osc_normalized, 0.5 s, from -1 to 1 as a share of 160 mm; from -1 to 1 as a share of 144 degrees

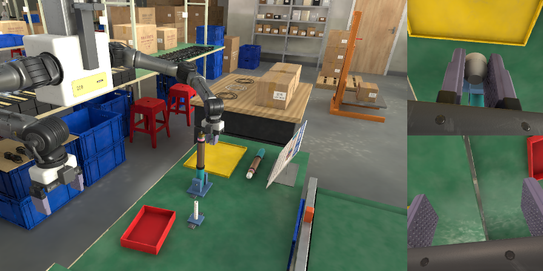R 478 -543 1034, 0 0 -100, 0 100 0, 94. L 610 185 893, 0 0 -100, 100 -10 0, 23. Base. Camera 1030 -935 1496, -34 83 -44, 92 40 3

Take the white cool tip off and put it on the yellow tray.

[0.000, 0.000, 0.000, 0.000, 0.000, 0.000, -1.00, -0.005, 0.074, -0.640, -0.003, 0.001, -0.065, 0.69, 0.000, 0.000, 0.000]
